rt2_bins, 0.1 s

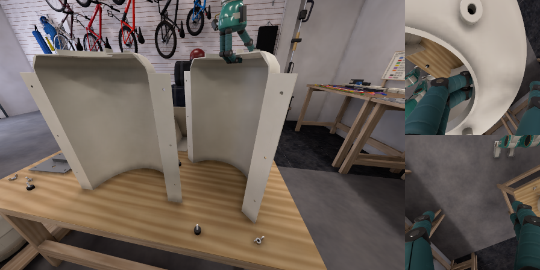R 388 -469 1140, 0 0 -100, 0 100 0, 126, tips 0 -75 146, 12 74 147, -12 74 147. L 640 257 1087, 19 -7 -98, 92 -33 20, 70, tips 0 99 131, 12 12 128, -12 12 128. Base. Head 36 26. Camera 183 54 1076, 73 53 -44, 59 -81 0

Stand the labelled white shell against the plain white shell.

0 128 128 128 128 128 128 0 128 128 128 128 128 128 128 128 128 128 128 128 128 128 128 153 128 128 128 128 128 128 128 129 127 128 128 128 128 128
